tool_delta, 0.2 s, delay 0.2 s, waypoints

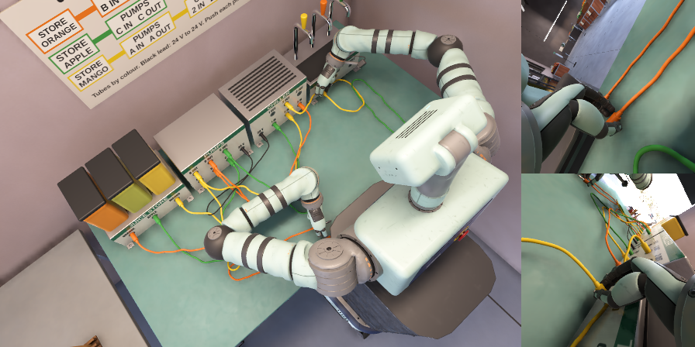R 116 1053 756, -7 100 5, -70 -1 -71, 8, tips 18 29 104, 19 50 105, 9 49 106. L 68 1090 269, 10 100 2, -36 1 93, 20, tips 13 -23 104, 18 -55 105, 3 -56 105. Base. Camera 1104, -10 92 39, 99 10 0

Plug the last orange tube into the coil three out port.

R491499502500500501492t501539475i497474485m495484492 L500501500500500499501t500500500i500500500m500501500 B501500500
